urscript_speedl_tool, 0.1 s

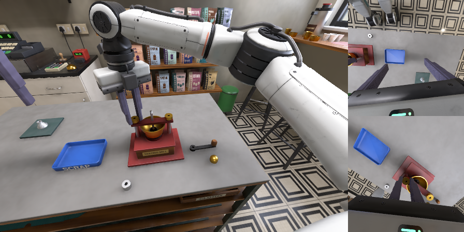R -129 279 337, 0 100 0, 80 0 61, 25. L -413 169 251, 0 100 0, -94 0 -35, 128. Base. Camera 434, 0 63 78, 100 0 0

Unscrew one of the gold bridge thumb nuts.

speedl(in_tool([0.000, 0.000, 0.000, 0.00, 0.00, 0.00]), a=5) # right
rq_move(176) # right
speedl(in_tool([0.000, 0.000, 0.000, 0.00, 0.00, 0.00]), a=5) # left
rq_move(0) # left
set_base([0.000, 0.000, 0.00])
